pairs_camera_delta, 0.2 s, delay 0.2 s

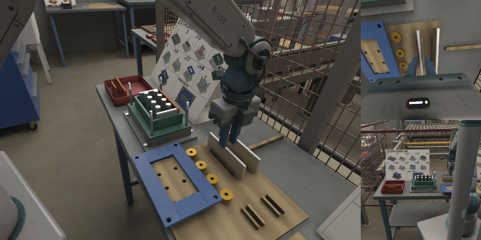R 121 52 546, -4 82 58, 88 -25 41, 22. Base. Camera 427, 3 -82 -57

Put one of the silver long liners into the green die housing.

position x=-1 y=+14 z=+9 rotation rx=-0.4 ry=-0.2 rz=+0.3 | base forward=+0 left=+0 turn_left=+0.0
